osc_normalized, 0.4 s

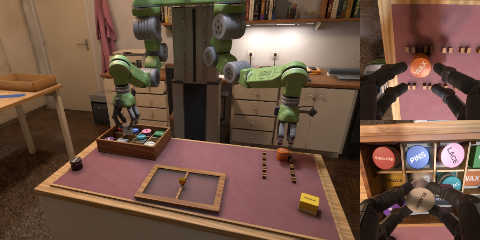R 399 -188 930, 1 1 -100, 2 100 1, 20, tips 19 -17 146, 18 18 147, -18 18 146, -18 -18 146. L 357 459 912, 0 0 -100, 100 -2 0, 38, tips 18 27 146, 18 -27 147, -18 -27 147, -18 26 146. Base. Camera 1261 340 1374, -87 -29 -40, -30 95 -3

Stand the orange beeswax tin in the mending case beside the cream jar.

[0.004, -0.002, -0.214, -0.008, 0.032, 0.014, 0.93, 0.000, 0.000, 0.000, 0.000, 0.000, 0.000, 0.000, 0.000, 0.000, 0.000, 0.000, 0.000, 0.007, 0.004, -0.199, 0.000, 0.000, 0.000, 0.43, 0.000, -0.009, 0.002, 0.000, 0.013, 0.001, 0.000, 0.013, 0.000, 0.000, 0.000, 0.000, 0.000, 0.000, 0.000]
